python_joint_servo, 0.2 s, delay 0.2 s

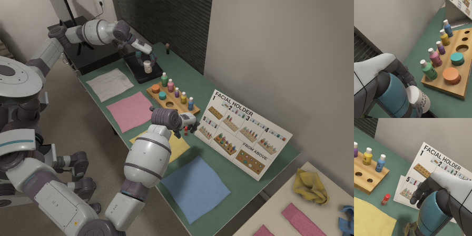R joints 135 64 -86 109 -103 69 -144, 772 -298 187, 0 0 -100, 98 20 0, 48, tips 21 24 153, 30 92 154, 6 92 155. L joints 124 64 -75 105 82 -64 15, 792 302 164, 5 -1 -100, -89 45 -4, 41, tips 21 -26 153, 30 -87 154, 5 -87 154. Torso joints 281. Base. Camera 506 -806 1054, 25 55 -80, 91 -42 -1
right.servo_j([2.353, 1.126, -1.497, 1.906, -1.803, 1.209, -2.514])
right.gripper.move(0.048)
right.move_thumb(0.021, 0.024, 0.153)
right.move_index(0.030, 0.092, 0.154)
right.move_middle(0.006, 0.092, 0.155)
left.servo_j([2.156, 1.125, -1.315, 1.829, 1.431, -1.115, 0.255])
left.gripper.move(0.041)
left.move_thumb(0.021, -0.026, 0.153)
left.move_index(0.030, -0.087, 0.154)
left.move_middle(0.005, -0.087, 0.154)
torso.move(0.281)
base.move(0.000, 0.000, 0.000)

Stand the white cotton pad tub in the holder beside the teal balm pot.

right.servo_j([2.351, 1.126, -1.498, 1.906, -1.804, 1.207, -2.514])
left.servo_j([2.161, 1.018, -1.318, 1.885, 1.441, -1.115, 0.273])
left.gripper.move(0.027)
left.move_thumb(0.022, -0.039, 0.150)
left.move_index(0.029, -0.077, 0.152)
left.move_middle(0.006, -0.082, 0.153)
